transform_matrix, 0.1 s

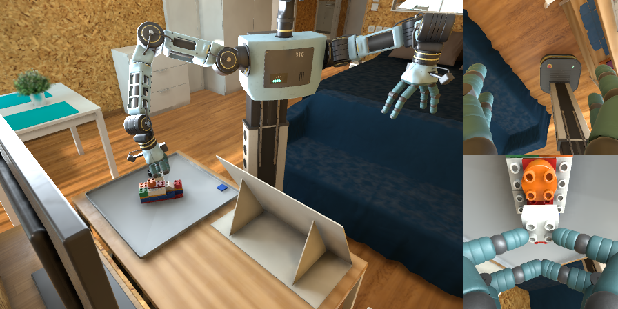R 225 -515 102, 0 27 -96, -100 1 0, 20, tips 19 -18 109, 19 18 109, -19 5 108, -19 -5 108. L 508 214 393, 0 0 -100, 0 -100 0, 112, tips 19 66 131, 19 -66 131, -19 -66 131, -19 66 131. Base. Camera 1164 -471 733, -83 19 -52, 23 97 -2
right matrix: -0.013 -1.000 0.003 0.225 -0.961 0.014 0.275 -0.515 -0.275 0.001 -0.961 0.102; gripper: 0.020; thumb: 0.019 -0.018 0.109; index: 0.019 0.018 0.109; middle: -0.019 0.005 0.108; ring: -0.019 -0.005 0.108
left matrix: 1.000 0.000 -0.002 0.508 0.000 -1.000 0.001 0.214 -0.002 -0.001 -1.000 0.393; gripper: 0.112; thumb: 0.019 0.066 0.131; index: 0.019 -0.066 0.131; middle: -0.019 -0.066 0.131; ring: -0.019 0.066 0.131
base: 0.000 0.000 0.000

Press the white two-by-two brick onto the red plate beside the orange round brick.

right matrix: -0.013 -1.000 0.003 0.226 -0.961 0.014 0.275 -0.515 -0.275 0.001 -0.962 0.087; gripper: 0.005; thumb: 0.019 -0.011 0.104; index: 0.019 0.004 0.100; middle: -0.019 -0.005 0.100; ring: -0.019 0.005 0.100
left matrix: 1.000 0.000 -0.001 0.508 0.000 -1.000 0.000 0.214 -0.001 0.000 -1.000 0.393
